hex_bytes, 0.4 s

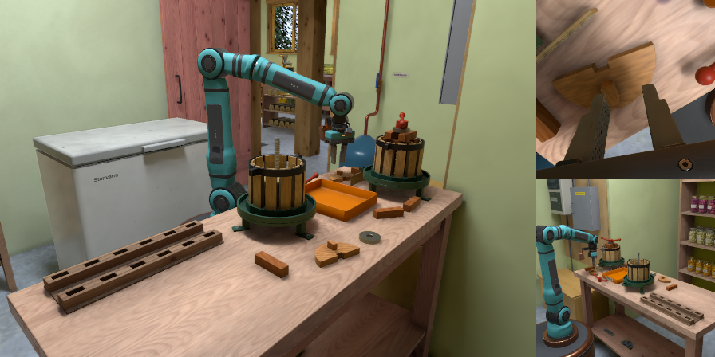R 281 412 1449, 0 100 1, -92 0 -40, 32. Base. Camera 500, 0 32 95, 100 0 0

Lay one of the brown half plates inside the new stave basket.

7947558B07F280473CB67800800800
